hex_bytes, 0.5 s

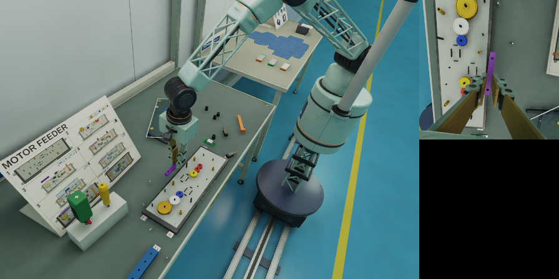R -30 817 723, 1 100 1, -83 0 55, 13. Base. Camera 1705, 9 68 73, 99 -13 0

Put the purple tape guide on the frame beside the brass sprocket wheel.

D596B38297F67FF762F20800800800
